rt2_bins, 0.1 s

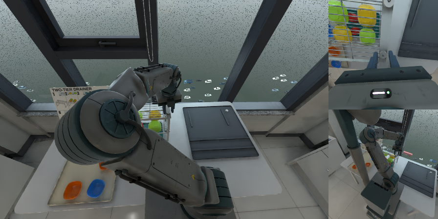R 422 99 300, 1 -1 -100, 19 -98 1, 31. Base. Camera 2 146 790, 66 -4 -75, -6 -100 0

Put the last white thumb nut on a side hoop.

0 128 128 131 128 128 128 184 128 128 128
